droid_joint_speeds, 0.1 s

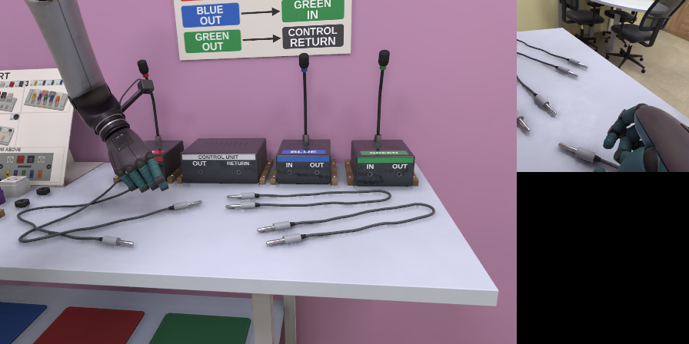R joints 7 73 21 74 116 -76 12, 575 -96 46, 29 -33 -90, -76 -65 0, 12, tips 17 28 106, 17 66 108, 6 44 74, -10 40 66, -21 39 59. Torso joints 761. Base. Camera -102 -515 328, 90 30 -32, 30 -95 -5

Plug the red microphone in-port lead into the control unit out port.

[-0.01, 0.04, -0.01, -0.06, 0.03, -0.03, 0.02, 0.87, 0.000, 0.000, 0.000, 0.000, 0.000, 0.000, 0.000, 0.000, 0.000, 0.000, 0.000, 0.000, 0.000, 0.000, 0.000, 0.000, 0.000, 0.000, 0.00]
